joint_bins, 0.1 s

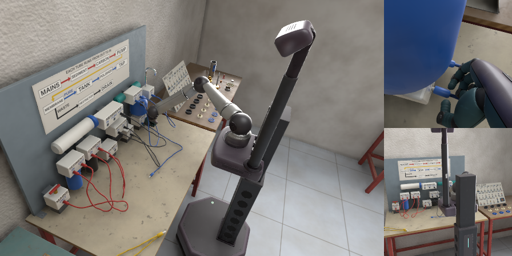R joints 35 83 43 71 75 -50 -23, 694 -165 49, 46 20 -87, -8 -96 -26, 10, tips 18 29 107, 17 65 108, 6 44 74, -10 41 64, -22 40 57. Torso joints 779. Base. Camera 44 1063 1161, 19 -76 -62, -93 -35 14

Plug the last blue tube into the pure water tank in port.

128 128 128 128 128 128 128 24 128 128 128 128 128 128 128 128 128 128 128 128 128 128 129 128 128 128 128
